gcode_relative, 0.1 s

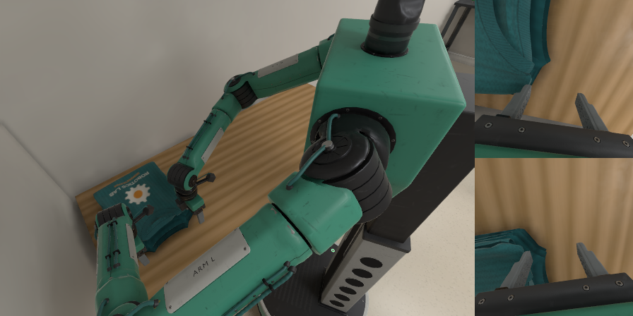R 489 156 98, 0 0 -100, -91 42 0, 72. L 586 352 98, 0 1 -100, -90 43 0, 72. Base. Camera 121 537 884, 30 -63 -72, -92 -38 -5

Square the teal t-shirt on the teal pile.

T1 G91 G1 X-0.4 Y-2.0 Z15.1 A0.0 B0.0 C0.0 S84.4
T2 G91 G1 X-0.5 Y-2.0 Z14.9 A0.5 B0.1 C0.1 S84.3
